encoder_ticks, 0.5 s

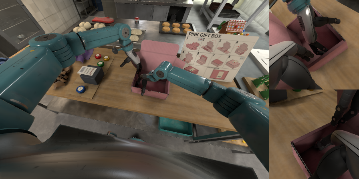R joints 67 17 -80 82 65 -57 48, 467 47 39, -41 26 -87, 86 43 -28, 96, tips 15 -12 123, 21 103 125, 4 108 125. L joints 88 22 -88 65 97 -75 -48, 552 130 120, 0 34 -94, -2 94 34, 96, tips 15 12 123, 21 -106 124, 4 -106 125. Torso joints 347. Base. Camera 123 14 541, 54 11 -83, 19 -98 0
2807,2237,1136,2985,2787,1398,2599,96,15,-12,123,21,103,125,4,108,125,3049,2301,1048,2783,3146,1199,1498,96,15,12,123,21,-106,124,4,-106,125,347,0,0,2048

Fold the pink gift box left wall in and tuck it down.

2805,2231,1131,2968,2799,1385,2596,96,16,-12,123,21,106,124,2,107,127,3049,2299,1048,2779,3147,1199,1495,96,15,12,123,21,-105,124,4,-106,126,347,0,0,2048
